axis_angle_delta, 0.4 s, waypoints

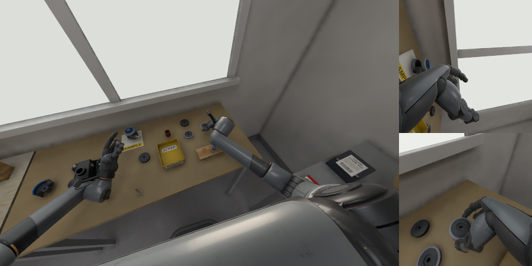R 623 -206 61, 40 52 -75, 60 -77 -22, 35, tips 16 10 124, 27 80 125, 6 44 66, -13 41 58. L 530 225 199, 25 -76 59, -97 -23 12, 51, tips 17 0 124, 28 -92 125, 6 -44 75, -13 -40 67. Base. Camera 123 -20 664, 60 -17 -78, -27 -96 0

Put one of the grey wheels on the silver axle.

right position: -1.5 7.6 4.1; rotation: 0.94 0.34 -0.01 17.1; gripper: 2.0; thumb: 0.3 1.4 -0.1; index: -0.1 -1.4 -0.2; middle: 0.0 0.1 -0.2; ring: 0.0 0.1 -0.1
left position: 0.1 0.0 0.0; rotation: 0.52 -0.86 -0.02 0.2; gripper: 5.1; thumb: 0.0 -0.1 0.0; index: 0.0 -0.1 0.0; middle: 0.0 0.1 0.0; ring: 0.0 0.0 -0.1
base: 0.0 0.0 0.0
